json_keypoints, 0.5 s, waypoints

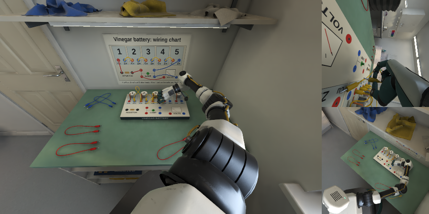R 445 -521 954, 79 22 -57, -18 97 13, 1, tips 17 35 107, 24 56 109, 7 45 62, -10 43 56, -22 42 51. Base. Head -50 45. Camera 51 -70 1483, 44 -54 -72, -77 -64 1
{"arm": {"points": [349.6, -547.7, 1021.7, 446.6, -531.2, 952.3, 442.8, -510.8, 955.0], "thumb": [16.5, 34.5, 106.9], "index": [23.9, 56.1, 108.6], "middle": [6.6, 44.7, 62.3], "ring": [-10.5, 43.3, 55.6], "little": [-22.0, 41.8, 50.9]}, "base": [0.0, 0.0, 0.000], "head": [-0.881, 0.785]}

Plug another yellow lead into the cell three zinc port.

{"arm": {"points": [379.8, -551.4, 1007.1, 468.8, -566.0, 927.4, 470.0, -546.0, 927.6], "thumb": [19.5, 50.5, 96.9], "index": [21.9, 41.1, 97.6], "middle": [6.6, 44.8, 62.3], "ring": [-10.7, 43.5, 55.1], "little": [-21.5, 41.8, 51.0]}}
